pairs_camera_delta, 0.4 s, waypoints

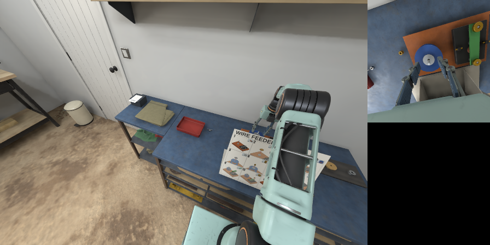R 501 55 810, 0 70 71, 92 28 -28, 56. Base. Camera 1544, 0 -70 -71

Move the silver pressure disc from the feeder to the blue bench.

position x=+0 y=+17 z=+17 rotation rx=+0.1 ry=+0.0 rz=+0.0 | base forward=+0 left=+0 turn_left=+0.0
